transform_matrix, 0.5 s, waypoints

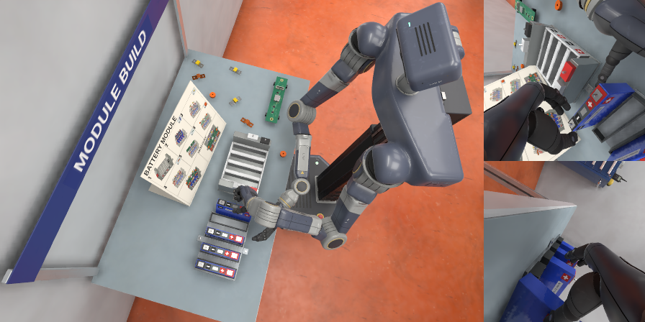R 407 324 67, 96 14 -24, -16 98 -8, 96, tips 14 -12 123, 21 106 124, 4 106 125, -13 107 122, -28 104 102. L 478 267 148, 59 16 -79, 20 92 33, 37, tips 15 -21 125, 24 -73 126, 7 -73 126, -10 -40 66, -21 -39 60. Base. Camera 510 481 1244, -4 -33 -94, -100 -3 5
right matrix: -0.225 -0.162 0.961 0.407 -0.114 0.984 0.139 0.324 -0.968 -0.078 -0.240 0.067; gripper: 0.096; thumb: 0.014 -0.012 0.123; index: 0.021 0.106 0.124; middle: 0.004 0.106 0.125; ring: -0.013 0.107 0.122; little: -0.028 0.104 0.102
left matrix: -0.780 0.199 0.593 0.478 0.354 0.922 0.157 0.267 -0.515 0.332 -0.790 0.148; gripper: 0.037; thumb: 0.015 -0.021 0.125; index: 0.024 -0.073 0.126; middle: 0.007 -0.073 0.126; ring: -0.010 -0.040 0.066; little: -0.021 -0.039 0.060
base: 0.000 0.000 0.000

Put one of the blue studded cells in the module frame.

right matrix: -0.226 -0.163 0.960 0.407 -0.113 0.984 0.141 0.324 -0.968 -0.077 -0.240 0.067; thumb: 0.016 -0.008 0.124
left matrix: -0.780 0.218 0.587 0.478 0.341 0.934 0.105 0.266 -0.525 0.282 -0.803 0.099; middle: 0.006 -0.073 0.126
